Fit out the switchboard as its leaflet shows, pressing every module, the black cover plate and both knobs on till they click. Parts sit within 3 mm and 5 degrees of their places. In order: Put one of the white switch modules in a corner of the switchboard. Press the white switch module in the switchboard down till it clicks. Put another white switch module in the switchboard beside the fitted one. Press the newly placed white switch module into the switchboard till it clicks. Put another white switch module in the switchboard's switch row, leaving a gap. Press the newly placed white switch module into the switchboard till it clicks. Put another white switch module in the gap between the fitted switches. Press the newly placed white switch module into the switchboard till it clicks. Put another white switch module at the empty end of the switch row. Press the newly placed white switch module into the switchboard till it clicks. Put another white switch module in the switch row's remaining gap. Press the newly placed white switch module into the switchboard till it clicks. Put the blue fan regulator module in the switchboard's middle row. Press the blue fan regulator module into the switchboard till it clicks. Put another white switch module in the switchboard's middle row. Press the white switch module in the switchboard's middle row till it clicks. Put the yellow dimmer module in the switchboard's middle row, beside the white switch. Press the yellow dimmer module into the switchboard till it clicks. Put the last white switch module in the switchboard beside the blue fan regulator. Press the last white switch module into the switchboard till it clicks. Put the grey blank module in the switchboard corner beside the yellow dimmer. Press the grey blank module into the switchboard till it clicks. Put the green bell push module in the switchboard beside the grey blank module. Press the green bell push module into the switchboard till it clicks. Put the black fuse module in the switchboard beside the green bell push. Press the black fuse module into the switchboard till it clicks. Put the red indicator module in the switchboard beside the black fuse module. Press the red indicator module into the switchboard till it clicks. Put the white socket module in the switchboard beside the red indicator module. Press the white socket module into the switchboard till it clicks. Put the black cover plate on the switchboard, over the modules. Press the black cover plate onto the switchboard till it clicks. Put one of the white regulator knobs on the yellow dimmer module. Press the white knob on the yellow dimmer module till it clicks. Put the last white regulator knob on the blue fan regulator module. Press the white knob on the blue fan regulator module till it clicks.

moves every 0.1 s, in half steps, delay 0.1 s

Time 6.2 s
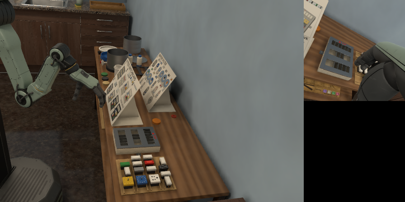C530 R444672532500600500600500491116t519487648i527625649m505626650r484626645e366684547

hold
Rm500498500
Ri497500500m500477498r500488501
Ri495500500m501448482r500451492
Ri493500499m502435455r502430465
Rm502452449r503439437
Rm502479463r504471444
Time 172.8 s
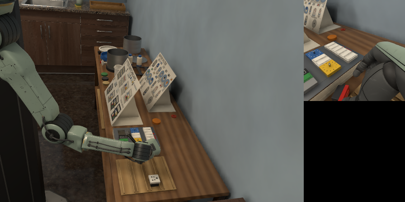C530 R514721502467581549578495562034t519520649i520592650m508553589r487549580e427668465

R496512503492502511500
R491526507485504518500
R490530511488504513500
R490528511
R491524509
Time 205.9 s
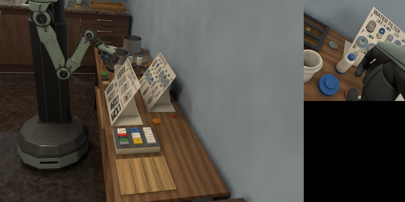C530 R450700719514599499599486494017t522532629i523582630m508552590r487549579e365719705

hold
R526500521501498502500
R552500542501494502500
R570500559499492503500
R579500566499492504500
R582498569501492504500
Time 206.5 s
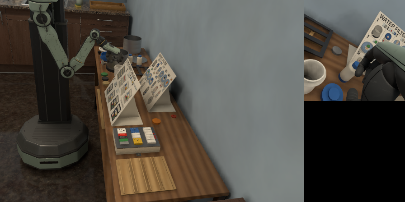C530 R459700726512599499599488498017t522532629i523582630m508552590r487549579e373716708

R582498569501492502500
R582500569501492502500
R583500571501492502500
R582500569501490502500
R582498569502490499500
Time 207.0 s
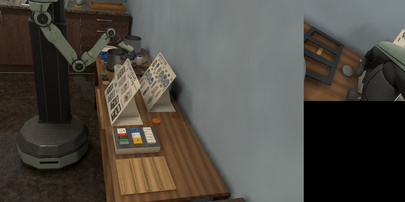C530 R482700745507600500600493505017t522532629i523582630m508552590r487549579e391705718

R582498569502492499500
R582500569501492502500
R580502568501492502500
R577506565502492499500
R568520557502492499500
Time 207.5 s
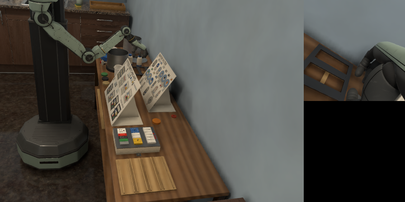C530 R505700764503600500599497513017t522532629i523582630m508552590r487549579e407690727

R559536550502492499500
R550554542502492499500
R541576533500492500500
R527586523500494500500
R512572511502496499500
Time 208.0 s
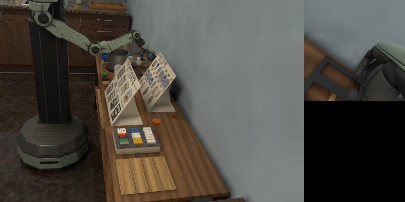C530 R520713777500600499598500521017t522532629i523582630m508552590r487549579e415676733

R503546503
R499522498501498497500
hold
R500500500
hold
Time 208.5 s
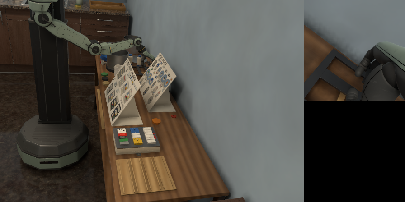C530 R522724778500600500597500523017t522532629i523582630m508552590r487549579e415677732

hold
R502516499
R501534497
R501538497500502500500
R502532499
R500524500
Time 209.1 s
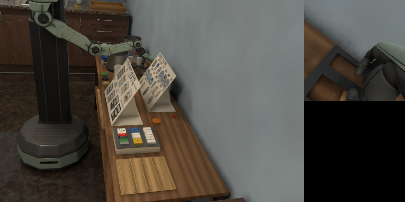C530 R522730778500600500597500523017t522532629i523582630m508552590r487549579e415677732

R497518499
hold
R500502500
R500500500
hold
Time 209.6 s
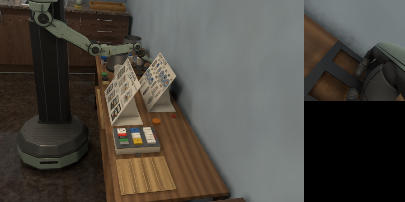C530 R522734778500600500598500522017t522532629i523582630m508552590r487549579e415677732

Rt500502500i500499500
Rt500505500i500495500
hold
Ri500495500
Rt500498500i501495500
Rt500500499i500497499m500500499
Rt501505497i501494497m500500496r500500497
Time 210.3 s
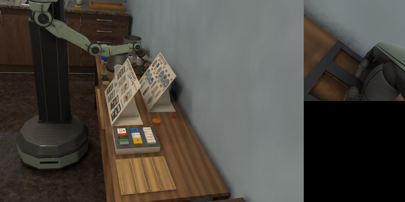C530 R522734778500600500598500522011t522534629i524576631m508552590r487549579e415677732

Rt501510496i501492496
Rm500500496r500500496
R500494500t501511496i502490496m500500496r500500497
R500488500m500500496r500500497
R501480497m500500496r500500497
